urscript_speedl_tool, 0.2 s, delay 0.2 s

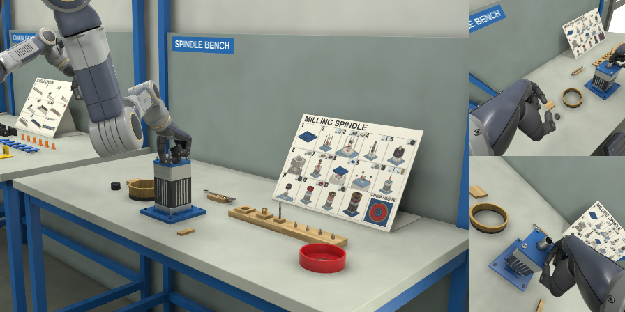R -172 374 1518, 0 100 0, 60 0 80, 0, tips 18 36 105, 18 57 108, 7 43 72, -10 40 64, -21 39 57. L -459 230 1775, 18 94 -29, -86 1 -51, 8, tips 18 -30 106, 18 -64 108, 6 -43 74, -10 -40 66, -21 -39 59. Base. Camera 1382, 0 22 98, 100 -1 0

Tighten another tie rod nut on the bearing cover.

speedl(in_tool([-0.001, -0.010, 0.005, 0.04, -0.02, 1.53]), a=5) # right
rq_move(255) # right
set_thumb([0.000, 0.000, 0.000]) # right
set_index([0.000, 0.000, 0.000]) # right
set_middle([0.000, 0.000, -0.008]) # right
set_ring([0.000, 0.000, -0.007]) # right
set_little([-0.003, -0.005, -0.002]) # right
speedl(in_tool([0.000, 0.000, 0.000, 0.00, 0.00, 0.00]), a=5) # left
rq_move(232) # left
set_thumb([0.000, 0.000, 0.000]) # left
set_index([0.000, 0.000, 0.000]) # left
set_middle([0.000, 0.000, 0.000]) # left
set_ring([0.000, 0.000, 0.000]) # left
set_little([0.000, 0.000, 0.000]) # left
set_base([0.000, 0.000, 0.00])
